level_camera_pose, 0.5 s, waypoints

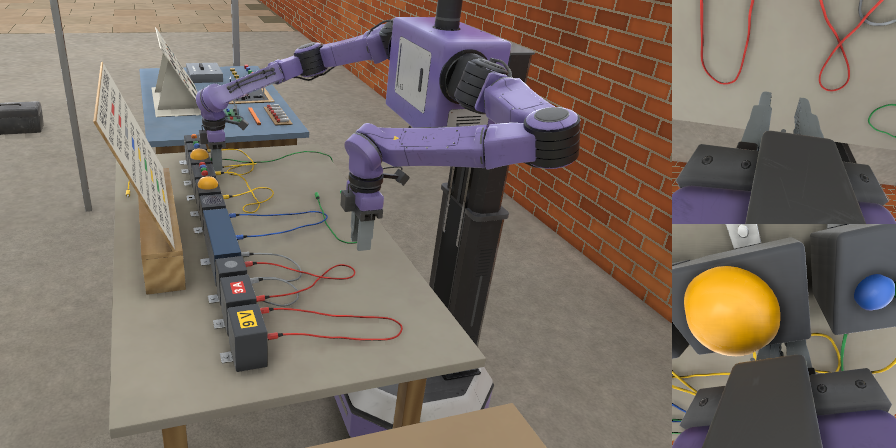R -333 726 1697, 2 100 0, -31 0 95, 11. L 83 621 1087, 0 100 0, -30 0 95, 30. Base. Camera 1569, 2 47 88, 100 -5 0
R417682674502600500469500595011 L521655522500600500470500595030 B500500500

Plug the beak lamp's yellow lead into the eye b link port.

R414682673500600500470500595000 L521656522500600500470500595030
